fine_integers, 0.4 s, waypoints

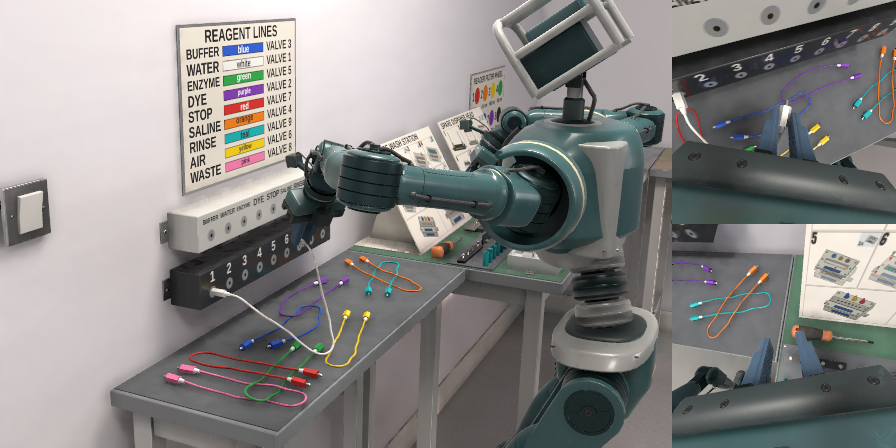R 368 -396 1038, 54 20 -82, 34 -94 0, 30. L 492 181 1045, 47 -30 -83, -54 -84 0, 14. Base. Camera -285 1601 1516, 43 -86 -26, -90 -45 1
36799,-39615,103820,-28542,-4957,-9081,3050,49169,18138,104463,27410,-7942,8402,1352,0,0,0

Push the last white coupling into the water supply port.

36801,-39622,103819,-28545,-4957,-9081,3050,50822,23209,114360,29182,-3061,9218,0,1,-1,0
